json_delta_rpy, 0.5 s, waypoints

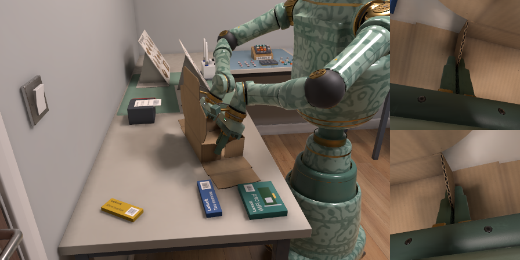R 535 -107 823, 56 3 -83, 6 -100 0, 2. L 512 116 843, 45 2 -89, 5 -100 0, 2. Base. Camera 781 1019 1370, -19 -88 -43, -97 23 -4

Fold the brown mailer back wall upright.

{"right": {"position": {"x": 0.2, "y": 1.4, "z": -4.5}, "rotation": {"roll": -0.1, "pitch": -0.5, "yaw": 0.2}, "grip": 0.00}, "left": {"position": {"x": -10.3, "y": 8.8, "z": 19.0}, "rotation": {"roll": -0.5, "pitch": 3.7, "yaw": -0.5}, "grip": 0.58}}
